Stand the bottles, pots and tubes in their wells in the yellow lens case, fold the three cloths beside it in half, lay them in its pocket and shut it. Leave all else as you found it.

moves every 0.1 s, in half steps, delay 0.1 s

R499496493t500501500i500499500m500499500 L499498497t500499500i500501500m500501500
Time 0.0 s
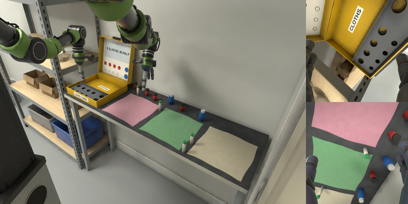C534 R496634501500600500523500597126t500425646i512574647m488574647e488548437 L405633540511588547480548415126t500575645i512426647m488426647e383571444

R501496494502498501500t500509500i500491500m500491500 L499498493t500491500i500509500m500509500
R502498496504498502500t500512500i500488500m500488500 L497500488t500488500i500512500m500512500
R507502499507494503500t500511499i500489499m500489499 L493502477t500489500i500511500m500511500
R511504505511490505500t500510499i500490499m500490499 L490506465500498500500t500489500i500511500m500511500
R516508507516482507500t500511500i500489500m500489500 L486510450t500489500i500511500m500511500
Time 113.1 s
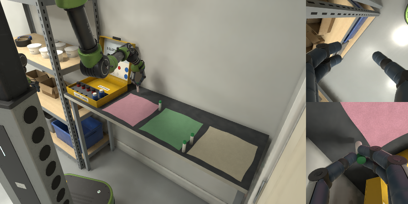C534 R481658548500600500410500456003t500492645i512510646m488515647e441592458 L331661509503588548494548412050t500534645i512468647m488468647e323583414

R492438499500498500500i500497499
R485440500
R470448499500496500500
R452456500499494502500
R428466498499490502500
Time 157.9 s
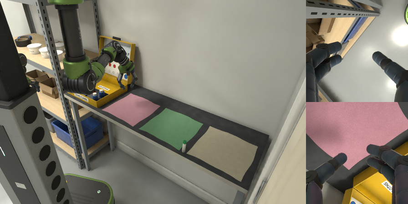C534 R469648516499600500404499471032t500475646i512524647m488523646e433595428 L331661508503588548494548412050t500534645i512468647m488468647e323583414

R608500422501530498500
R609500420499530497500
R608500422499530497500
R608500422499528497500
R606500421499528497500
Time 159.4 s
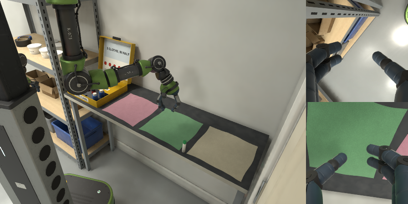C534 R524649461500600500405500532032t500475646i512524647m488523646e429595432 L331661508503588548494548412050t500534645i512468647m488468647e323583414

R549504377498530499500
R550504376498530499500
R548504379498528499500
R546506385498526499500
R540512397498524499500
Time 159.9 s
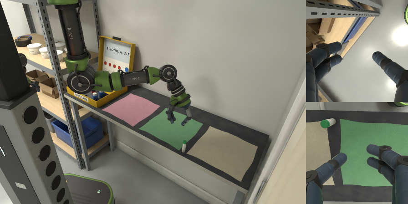C534 R535650436500600500414499551032t500475646i512524647m488523646e433595435 L331661508503588548494548412050t500534645i512468647m488468647e323583414

R535516415498520499500
R526520433498516499500
R517526453
R511530472498506499500
R504536486500504500500
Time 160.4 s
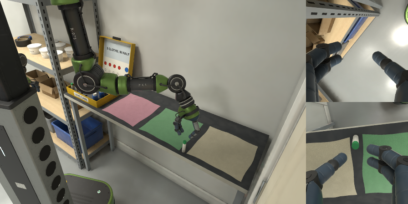C534 R541654421500600500420500560032t500475646i512524647m488523646e440595435 L331661508503588548494548412050t500534645i512468647m488468647e323583414

R501536494
R499536497
R500534500
R500528500
R500522500
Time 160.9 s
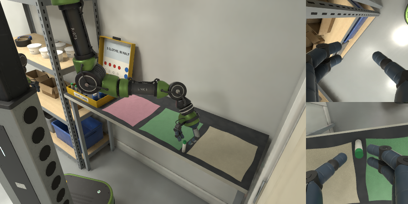C534 R541662420499600500421499562032t500475646i512524647m488523646e442595434 L331661508503588548494548412050t500534645i512468647m488468647e323583414

R498514499
R498508499
hold
R497502501
hold
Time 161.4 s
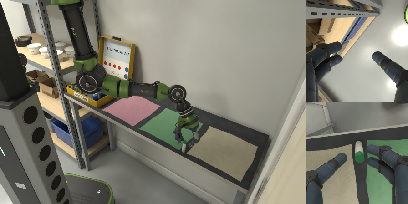C534 R541665420500600500421500562032t500475646i512524647m488523646e443595434 L331661508503588548494548412050t500534645i512468647m488468647e323583414

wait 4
R497498501
hold
hold
hold
Rt500503500i500497500m500498500
Rt500506500i500495500m500495500
Ri500495500
Rt500506500i500495500m500495500
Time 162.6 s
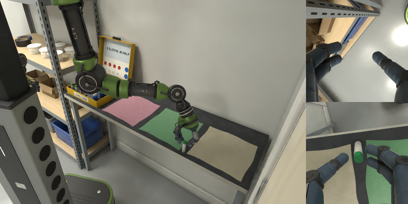C534 R541665420500600500421500562025t500479646i512520647m488521646e442595435 L331661508503588548494548412050t500534645i512468647m488468647e323583414

Rt500506500i500495500m500495500
Rt500506500i500495500m500495500
Rt500506500i500495500m500495500
Rt500506500i500495500m500495500
Rt500506500i500494500m500495500
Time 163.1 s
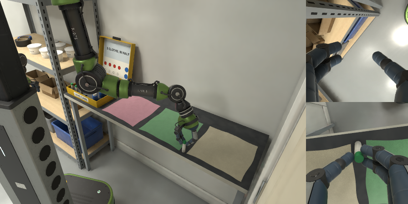C534 R541665420500600500421500562009t500488646i512513647m488514647e442595435 L331661508503588548494548412050t500534645i512468647m488468647e323583414

Rt500501500i500499500m500498500
Rt500504498i500497499m500498499
Rt500508496i500495497m500496498
Rm500495498
Ri500494498m500494498
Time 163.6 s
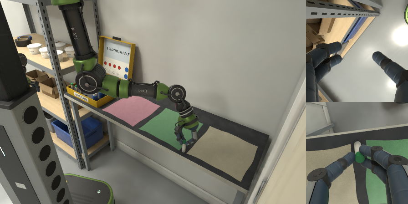C534 R541665420500600500421500562005t500490646i512512647m488512647e442595434 L331661508503588548494548412050t500534645i512468647m488468647e323583414

hold
hold
Ri500493498
hold
hold
